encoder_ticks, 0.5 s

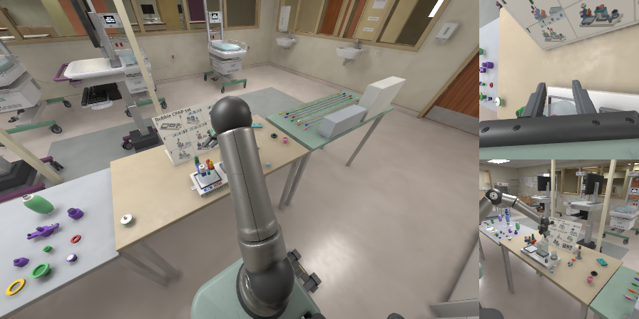R joints 9 39 -20 88 63 63 -60, 658 -104 169, 39 54 -75, 12 -84 -53, 39. Torso joints 491. Base. Camera 2 107 706, 61 -38 -69, -52 -85 0
2152,2496,1820,3053,2767,2769,1367,39,491,0,0,2048

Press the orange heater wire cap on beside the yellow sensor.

2176,2681,1855,2773,2677,2831,1222,39,491,0,0,2048
